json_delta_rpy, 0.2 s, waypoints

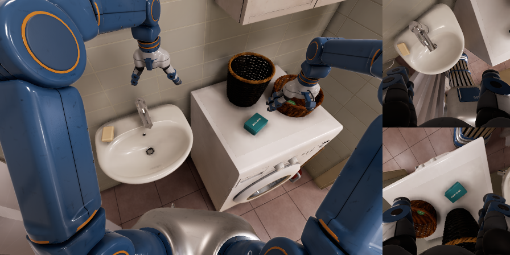R 538 -317 252, 0 0 -100, 0 100 0, 115, tips 0 -72 116, 15 70 117, -15 70 117. L 538 163 342, 0 0 -100, 0 -100 0, 115, tips 0 72 116, 15 -71 117, -15 -71 117. Camera 52 6 776, 56 5 -82, 8 -100 0

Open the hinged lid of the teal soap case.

{"right": {"position": {"x": 0.4, "y": 1.5, "z": -5.4}, "rotation": {"roll": 0.0, "pitch": 0.0, "yaw": -0.8}, "grip": 0.97, "thumb": {"thumb_x": 0.0, "thumb_y": 4.5, "thumb_z": 0.0}, "index": {"index_x": 0.0, "index_y": -5.0, "index_z": 0.0}, "middle": {"middle_x": 0.0, "middle_y": -5.0, "middle_z": 0.0}}, "left": {"position": {"x": -0.6, "y": -12.1, "z": -10.5}, "rotation": {"roll": 0.3, "pitch": -3.2, "yaw": -2.5}, "grip": 0.96, "thumb": {"thumb_x": 0.0, "thumb_y": -7.5, "thumb_z": 0.0}, "index": {"index_x": 0.0, "index_y": 8.0, "index_z": 0.0}, "middle": {"middle_x": 0.0, "middle_y": 8.0, "middle_z": 0.0}}}
